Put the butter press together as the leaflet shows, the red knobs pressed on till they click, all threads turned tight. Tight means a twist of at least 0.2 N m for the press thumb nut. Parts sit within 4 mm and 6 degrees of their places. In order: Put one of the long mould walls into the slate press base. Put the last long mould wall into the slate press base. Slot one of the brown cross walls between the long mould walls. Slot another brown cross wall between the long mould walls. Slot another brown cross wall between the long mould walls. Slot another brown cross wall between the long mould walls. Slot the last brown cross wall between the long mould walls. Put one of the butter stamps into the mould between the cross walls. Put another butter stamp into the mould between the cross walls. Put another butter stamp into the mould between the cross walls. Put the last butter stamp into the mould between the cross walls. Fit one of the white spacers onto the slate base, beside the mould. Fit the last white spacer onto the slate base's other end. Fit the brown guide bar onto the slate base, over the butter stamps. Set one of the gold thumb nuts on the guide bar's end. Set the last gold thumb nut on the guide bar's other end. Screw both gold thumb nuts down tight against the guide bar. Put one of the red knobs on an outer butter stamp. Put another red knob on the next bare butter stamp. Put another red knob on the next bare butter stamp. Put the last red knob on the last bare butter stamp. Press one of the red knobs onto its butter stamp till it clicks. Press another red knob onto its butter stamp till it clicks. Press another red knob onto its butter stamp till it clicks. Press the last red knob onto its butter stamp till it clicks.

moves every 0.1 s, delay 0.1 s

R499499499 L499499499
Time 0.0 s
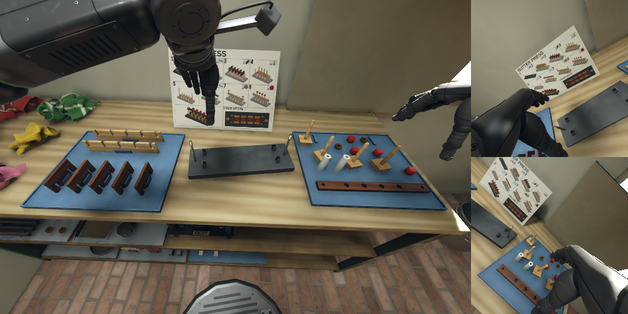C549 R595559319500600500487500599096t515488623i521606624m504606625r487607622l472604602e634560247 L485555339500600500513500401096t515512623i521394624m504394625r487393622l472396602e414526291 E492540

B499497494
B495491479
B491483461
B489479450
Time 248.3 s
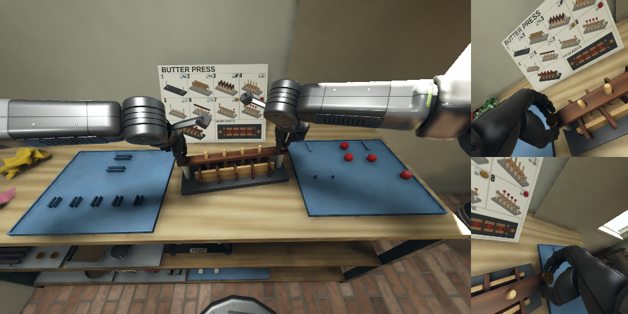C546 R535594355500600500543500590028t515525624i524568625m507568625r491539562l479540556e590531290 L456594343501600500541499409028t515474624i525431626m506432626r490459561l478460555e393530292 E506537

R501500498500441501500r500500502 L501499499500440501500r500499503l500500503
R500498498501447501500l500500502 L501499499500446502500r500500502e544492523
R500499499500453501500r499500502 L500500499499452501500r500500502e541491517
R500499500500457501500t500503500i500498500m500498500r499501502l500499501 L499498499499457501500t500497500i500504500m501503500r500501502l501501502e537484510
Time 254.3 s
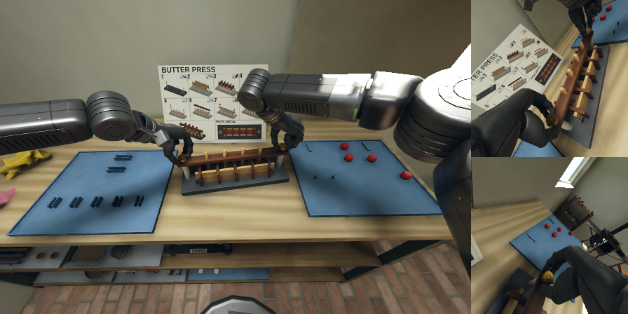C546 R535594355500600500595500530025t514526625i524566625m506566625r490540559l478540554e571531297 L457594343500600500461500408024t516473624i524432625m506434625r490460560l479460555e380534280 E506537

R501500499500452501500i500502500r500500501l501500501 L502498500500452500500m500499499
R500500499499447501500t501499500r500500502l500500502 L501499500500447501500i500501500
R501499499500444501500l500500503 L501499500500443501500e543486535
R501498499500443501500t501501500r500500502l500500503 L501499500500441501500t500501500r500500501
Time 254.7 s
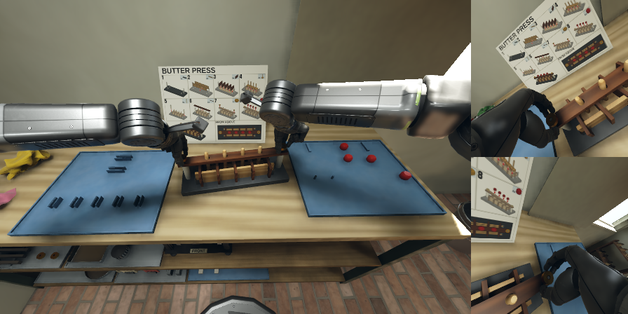C545 R535594355500600499560500580029t514524625i524568625m506568625r490540561l478540555e583530293 L457594343501600500522500402026t516473624i524432625m506433624r490460560l479460555e387532288 E506537

R501499498500441501500r500500502e545509477 L501498499500440501500m500499501r500500502l500500502e550490532
R500499499500443501500r500500502l500500502 L500498499500443501500i500499500r500500503e547492526
R500498499501450501500r500500502 L500498499499450501500r500500503e544489519
R500498499501455501500r500500502 L500499499499455501500m500499500l500500502e539486513
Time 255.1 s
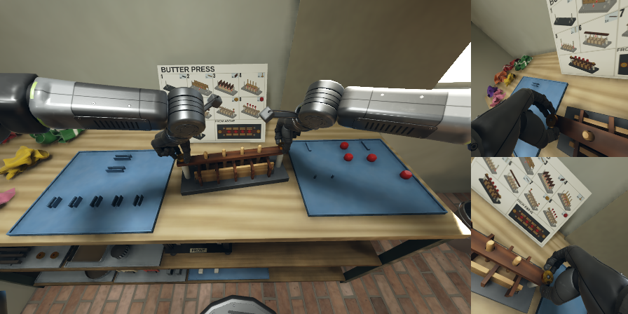C546 R534594354501600499484501599028t515525625i524568625m506568625r490540563l478539558e600533284 L456593343501600501585500448027t515474624i524432625m506432625r491460563l478460556e405527299 E506537

R500498500500458501500t500507500i499495500m501495500r500501502l501500501 L500498499500457501500t500495500i500505500m500505500r500500503l501501503e535486509
R500499500500460501500 L499498499500459501500e530490507
R500500500500459501500t500506500i500494500m500495500e502532505 L499499499499459500500t500495500i500505500m500505500e526495506
R500498500500469501500t500503499i500499500m500499500 L499499500500470500500t500499500i500501500m500501500
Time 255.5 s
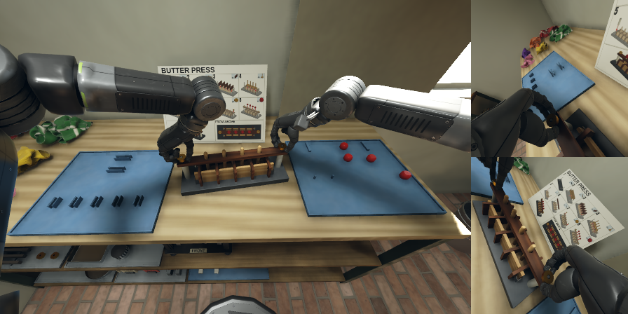C545 R534594355501600500432500573021t515528625i524565626m507565625r490540566l479539559e605539282 L456594343500600500600500505021t515472625i524436626m506436626r491460566l479461559e418523304 E506537

R499499499500484501500t501509498i499496499m500498499 L500499499500485500500t501493498i499503499m500503498r499500499
R499498498t501515495i499493497m500496498r500500497l500500497 Lt502487496i498506498m500506497r500500497l500500498
Rt501518494i499491497m500494497 L499499498t502488497
Rr500500497 Lt501490497i499506498m500505498r500500497l501500497
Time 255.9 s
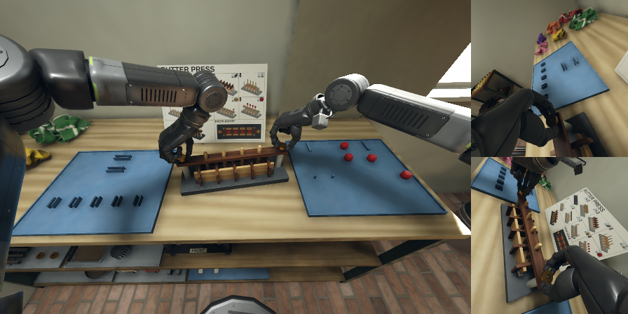C546 R535594354500600500418500557018t515531624i524565625m507563625r490540563l479540557e605545282 L456594342500600500597500526019t515470624i524436625m506437625r490460564l479461558e422522304 E506537

R499498499500504500500t501511497i499493498m500497499r500500497l501501498 L499499498500504500500r500500497
R499498499500518500500l501501498 L499499499500518500500l501499497
R499498499500533500500t502511497r500500497l501501498 L499498499500532500500r500500497
R499498499500541500500r500500497l500500498 L499498499500541500500m500504499r500500497l500500498e485491491
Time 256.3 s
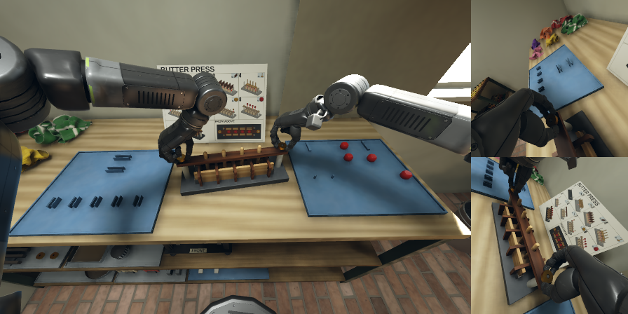C546 R534594354500600500434500575018t514530624i524564625m507563625r490540560l479541555e606542281 L456594342500600500600500503019t516471624i524436625m506437625r491460561l480460555e419521303 E506537

R499498499500542499500t503512496l500500498e494490503 L500499499500543500500t500489497l500500498
R499498499500543499500t503514496i498492498m499495498r500501497l500500498 L500499499500543500500t500487496i499507498m500505498r500499497l500500498
R499499500500548500500t504515496i498491498l500501498 L499499499500546500500t499489497i499506498m500504498
R499498500500554500500t504516496m499494498e468486519 L499498499500553499500t499488497i499507498m500505498l500499499e459501479
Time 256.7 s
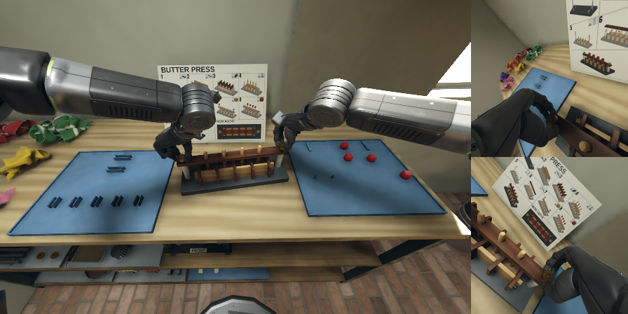C546 R535594354500600500480500598018t514530624i524564625m506563625r491541557l479541552e604539282 L456594343499600500587500452018t516470624i524436625m506437625r491459558l479460553e413519300 E506537

R499498500500558499500t504517495i499491497m500495498r499501499 L499498499500558499500t499490498i499506499m500504499r499499499l500499499
R499498500500559499500 L500498499501558499500t500489497m500505498e451511471
R500498500500559499500 L500499499501557499500t500487496i498508498m500506498r499499499l500499499
R500498500500557499500e450501521 L500499499500556500500t500486495m500507497r500498499e458517470
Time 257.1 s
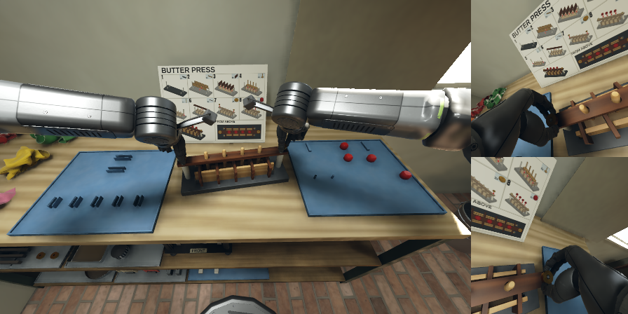C545 R535594355499600500565500576018t513530625i524563625m506562624r490542556l478542551e586535293 L457594343500600500516500401018t516470624i524436626m506437625r490458556l479459551e391523287 E506537

R500498500500553499500t503510498i499496499m500498499 L500499499500552500500t500492498i499505499m500504499r500499500
R500498500500546499500t501501500i500499500m500499500e458505513 L500498499500546499500t499500500i500501500m500501500r500501500l500501500
R501498499499542500500t501499500i500501500m500501500e462501509 L500499499500541499500t500502500i500499500m500499500l500501501
R501498499499526500500t502499500i500502500m500501500e472490503 L501499499500525499500t500502500i500499500m500498500r500501500
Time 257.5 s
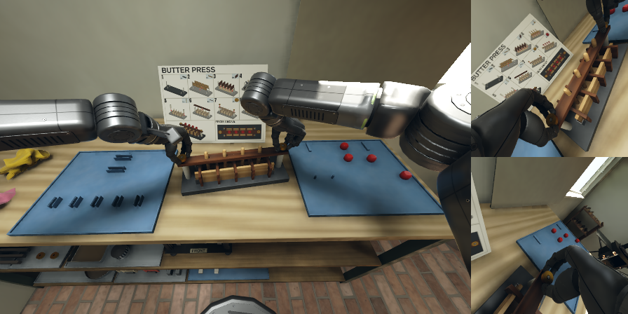C546 R535594355500600501596499526020t511529625i524563625m506563625r490542556l478542551e573536298 L457594343499600500457500410020t516471624i525435626m506436626r490458556l478459551e382528280 E506537

R501498499500497500500t502498500i500503500m500502500e495483497 L501499499500496499500t500502500i500498499m500498499e497512502
R501499498500472500500t501498500i500503500m500502500e517484492 L501498498500472500500t500503500i500498500m500497500e502516509
R502500498499459501500t500497500i500503500m500502499 L501499498500458500500i500497500e508515517
R501500498499452501500t500497500r500500501l500500501 L501499500500450500500
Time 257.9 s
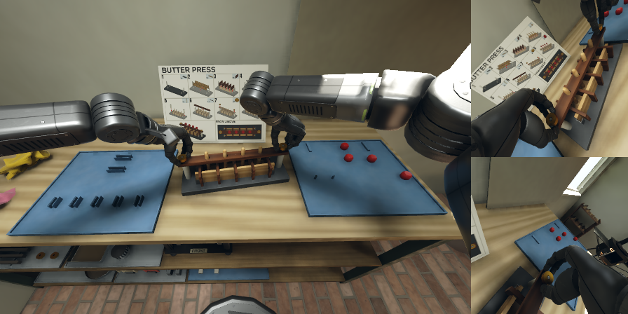C546 R535594355501600500593499536025t513526625i524566625m506566625r490542556l478542551e570531297 L457594342500600500466500406026t516473624i525432626m506433625r490459556l478459552e380533280 E506537

R501498499500446500500t501499500m500501500r500499504 L502499500500445500500
R501499499500443500500t502500500m500501501l501498505 L502498500500443501500r500501502l501501502
R501499499500442501500r500499507l501498505 L501498500500442501500t499500500i499500500r500501506l501501505e549487535
R501500498500441501500l500499502 L500499500500441501500r500501505
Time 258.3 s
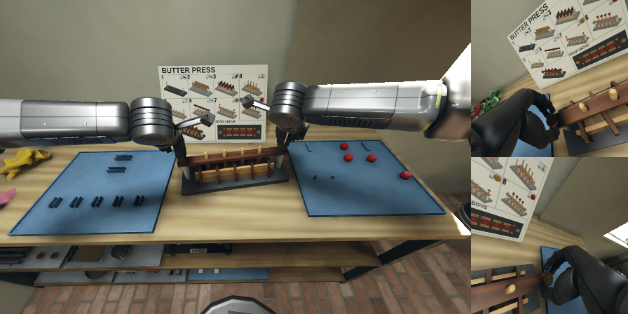C546 R535594355501600500533500594029t514524625i524568625m506568625r490541561l479540556e592530289 L457594343501600500550500414028t516475624i524431626m506433625r490460559l479460554e395530294 E506537

R501499498500444501500t501501500r500500504l500500502 L500499499500443501500m501499500e549489526
R501499499500449501500r500500502l500500502 L501499498499448501500r500500502l500500502e545486519
R500498500500455501500l500500502 L500498499499454501500r500500502e541481512
R500500500500458501500t500507500i500495500m500495500r500500501l500499502 L499499499499458501500t500496500i500507499m500505500r500500504l500500503e535484508
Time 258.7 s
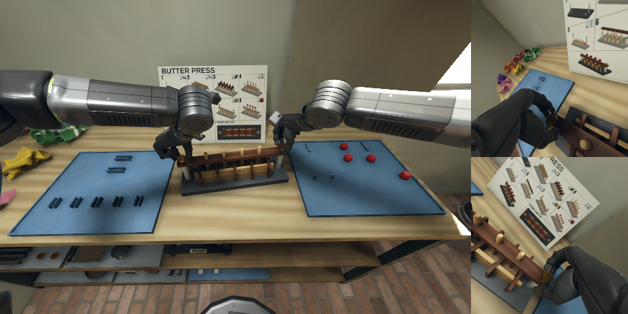C546 R534594354501600500462501592028t515525625i524568625m506568625r490540565l478540558e604536282 L456594342500600500595500470028t515475624i524431626m507432625r490460563l478461557e412525302 E506537

R500497500500459501500 L499497500500459500500e531489507
R500499499500460501500t500506500i500495500m500495500e501529505 L500499499500459500500t500496500i500506500m500505500
R500500499500480501500t500503499i499499500m500499500 L500500499500479500500t500501500i500499500m500505500e509508506
R499500499500511501500t500508497i499496499m500496498r500500499 L500500499499512500500t500497499i500501499m500503499
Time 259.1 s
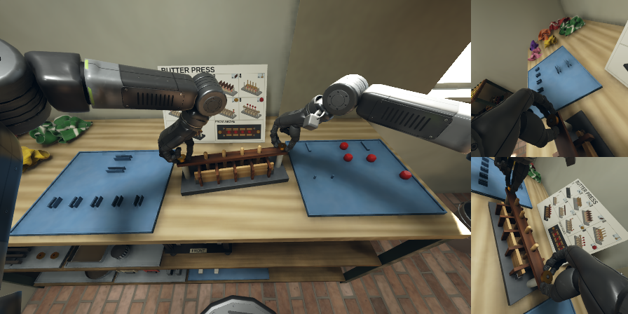C546 R534594354500600500423500564021t516529625i524564626m506564626r490540566l478539559e606544282 L456594343500600500598500519022t515472624i524436626m507436626r490460566l478461560e421523304 E506537

R499499499500533500500t500515495i499494498m500494497r500500497l501501498 L499499498500535500500t501491497i499505498m499505497r500499498l501500498
R499498499500541499500t501516495i499493498l501501497 L500498498501542500500t501484496i499507498m499507497r500500497
R499498499501542499500t502516495m500493497r500500497e488477504 L500498499500542500500r500500497l501500497
R500498500501544500500t503516495i498492497r500500497l501501498 L499498499500544500500i499507498r500500497
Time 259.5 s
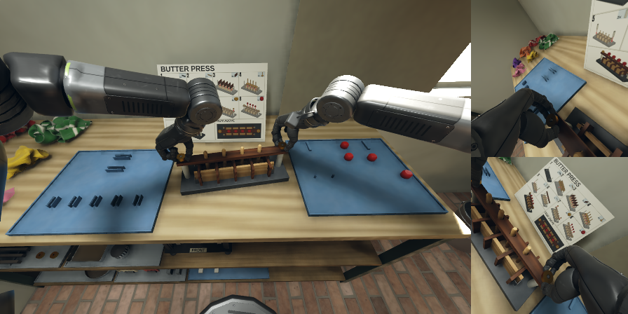C546 R534594354500600500464501593018t514530624i524564625m506564625r490540563l479540557e604537282 L456594342500600500594500467019t517470624i524437625m506437625r490460563l479461558e413522301 E506537

R500498500500550500500l501501498 L499498499500550500500m500507497r500500497l500500498e464496481
R500498500500556500500r500500497l500500498 L499499499500555500500t499486496r500500497l500500498
R500498500500559499500e455488524 L499498499500558500500r500500497l500500498e452507472
R500498500500559499500i499493498r500501497l500500498 L500498499500559499500
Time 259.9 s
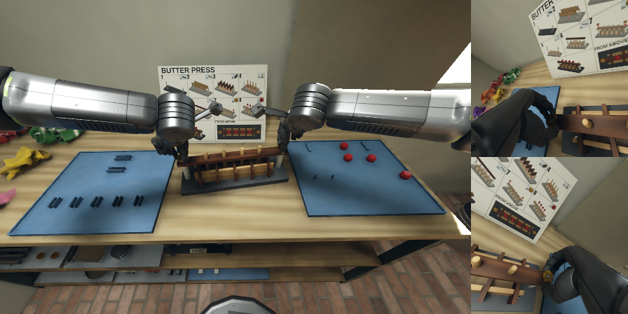C546 R535594355499600500538500593018t515530624i524563625m506563625r490540560l479540554e592532289 L456594343500600500547500412019t516471624i524437625m506437625r490460560l479460555e398523293 E506537

R500497500500557499500 L500498498500557499500t498486496r500499497l500499498e454515467
R500498500500556499500t503515496i499494499m500495498 L500498498501555499500t498488497i499506499m500506498r500500498l500500498
R501498500500550499500t502506499i499498500m500498500r500499500e455505515 L500498499501549500500t499495499i500503499m500503499r500500499l501500500
R501498499500544500500t501500500i500501500m500501500r500499501l500500501 L500498499501544499500t501501500i500500499m500501500r500500502l500500501
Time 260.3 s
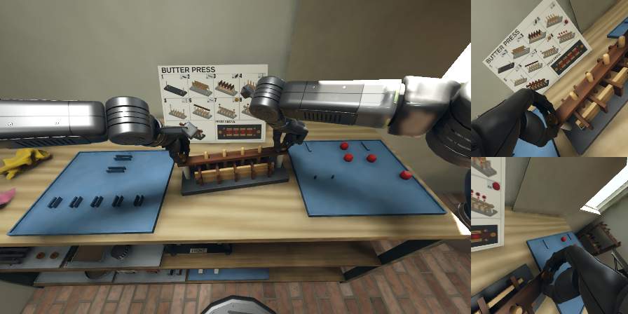C546 R535594355500600500588500548018t513530624i524563625m506563625r490541558l479540553e578532295 L457594343500600500481500402019t516470624i524436625m506436626r490460558l479460553e385527283 E506537

R501498499500538500500t502499500i500502500e468507508 L500498499500539499500t501502500i500499500m500499500r500500502l500500502
R501499499499514500500t502499499i500502499m500501499r500500501e484496502 L501499499500514499500t500502500i500498500e492511496
R501499499499484500500t502498500i500503500m500502500 L501499499500484500500t500502500i500498500m500498499e499513505
R502499498500465501500m500502500 L501498498500464500500t500502500e506509512
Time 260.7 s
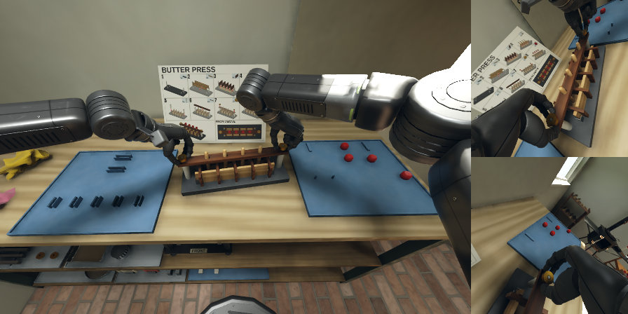C546 R535594355501600500598499521024t514527624i524566625m506566625r490540559l478540554e568531297 L457594342500600500453500412024t517473624i524434625m506435626r491460560l479460555e380534279 E506537

R502499498500454501500t500498500i500501500m500502500 L502498499500454500500m500498500
R501498499500448500500r500500501l500500501 L502498500501448500500
R500500499500444500500r500500502l500500502 L501500500500444501500
R500500499500443501500i500501500 L501499500500442501500t499500500m500499500r500500502l500500501e545486535
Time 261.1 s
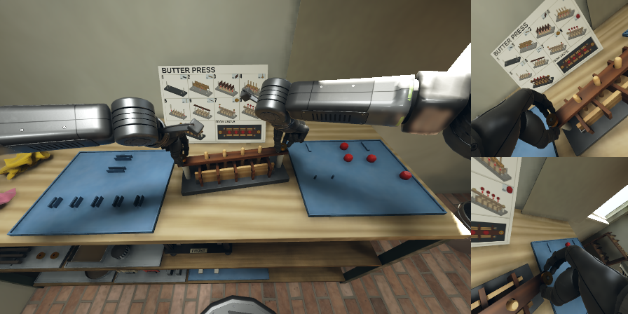C545 R535594355501600500568500573027t514525624i524567625m506568625r490540560l478540554e580529294 L457594343501600500512500401026t517474624i524433625m506433625r491460560l479460555e385533286 E506537

R501499498500442501500r500500502l500500502 L501499499500441501500l501501502
R501498498500442501500r500500502e542511478 L500499499500441501500i499499500l500501504e549492530
R500498499500446501500r500500502l500500502 L500499498499445501500r500500502e547486522
R500499499500453501500t501500500r500500502 L500498499499453501500l500500502e543483515
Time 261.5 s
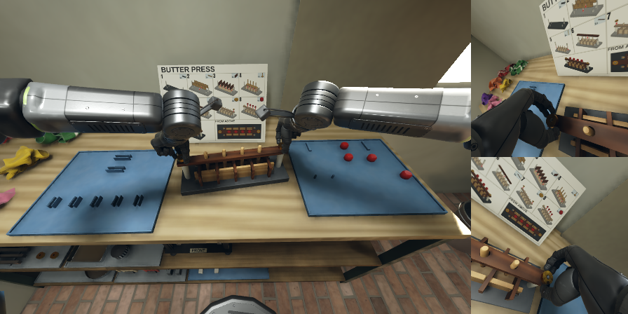C545 R534594355501600500484501599028t514525624i524568625m506568625r490540563l478540557e601533283 L456594343501600500586500448027t516474624i524432625m506432625r491460562l478461558e407528301 E506537

R500499499500457501500t501502500i499499500m500498500r500500503l501499503 L500498499500457501500t499497500i500502500m500503500r499500504l500500502e536485510
R500500500500459501500t500505500i499497500m500496500 L500499499500458501500t499495500i500503500m500505500e534486507
R500498501500459501500m500496500 L500498500500459500500i500503500m500505500e528491506
R500499500500463501500t500504500i500497500m500496500e500532506 L500499500500464500500t500501500i500504500m500505500r500500501l501500500e524493504
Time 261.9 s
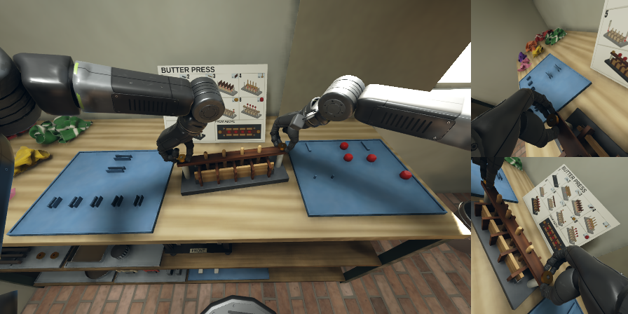C546 R534594355501600499432501573022t515528624i523565625m506565625r490540566l479539560e605540282 L456594343500600500600500506021t514471625i524434625m506436626r490460566l478461560e420522304 E506537

R499498499501477501500t500499500i500499500m500501500 L499499499500477500500t501501500m500501500
R499501498500491501500t501505499m500499500l500500499 Lt501499499i500499500
Rt501512497i499497499m500496498r500500497l500500497 Lt501491498i500500499m500503498r500500499l500500499
Rt501514496i499495499m500494498 Lt501487497i499503499m500506497r500500497l500500497
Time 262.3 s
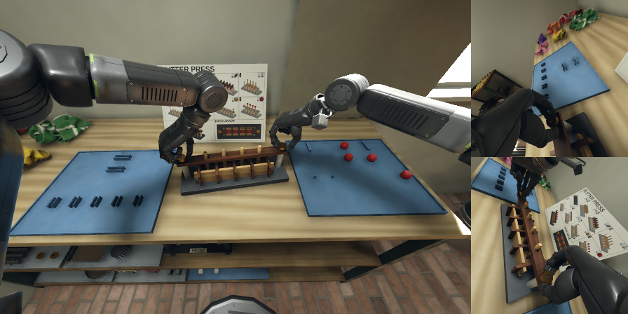C546 R534594354499600500418500557021t515528624i523565625m506564625r490540566l479539559e605546282 L456594342500600500597500526022t515473624i524435625m506436626r490460566l479461560e423521304 E506537

Rt501510497i500496499m500496498r500500497 Lt501490498m500505498l501500497
R499498499500510499500t501511497i500495499m500495498r500500497l501501498 L499499499500510500500t501490498r500500497
R499498499500526499500l501501498 L499499499500526500500t501489497i500504499m500506498r500500497l501499497e493493495
R499498499500538499500t502512497i499494499m500494499r500500497l501501498 L499498499500538500500
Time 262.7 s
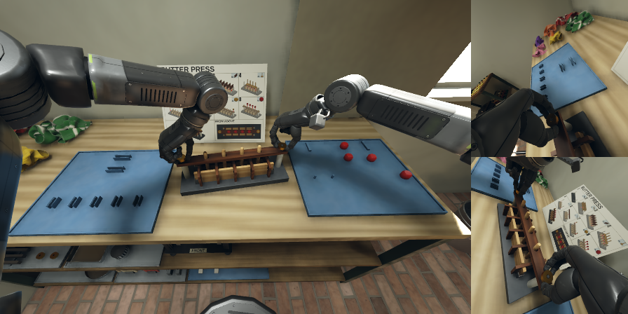C546 R534594354500600500428500569019t514530624i524564625m507563625r491540561l479540555e606543282 L456594342500600500599500510019t515471624i523435625m506437625r490460562l479461556e422519303 E506537

R499498499500543500500t502513496i499494498m499494498r500500497l500500498e496484500 L498499499500543500500t500489497i500505499r500500497l500500498
R499499499500544500500t502514496i499493498m499493497l500500498 L499499500500544500500r500499497l500500498
R499499500500545500500r499501497l500500498 L499499500500544500500t499487497i499505499m500506498l500500498e472495486
R499498500500551499500t503514496l500501498 L499498500500550499500t500486496i499506498r500499498l500499498
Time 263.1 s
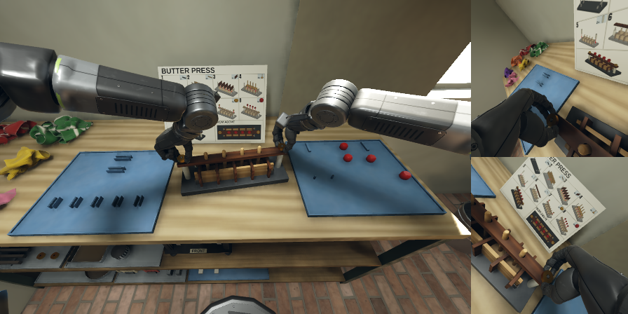C545 R534594355500600500481500598018t514530624i524564625m506562624r490540558l479540553e603538283 L456594343499600500587501451019t515471624i524436625m506438625r490459559l479460553e413517299 E506537

R499498500500557499500m500494498 L500499499500555499500t500485496m500507497r500499498l500499498
R499498500500559499500 L500499499500557499500t500484496i499507498m500508497e447519476
R499498500500559499500t503515496r500502499l500501499 L500499499500558500500r500499499l500499499
R500498500500557499500e450498522 L500499499501557500500r499499499l500499499
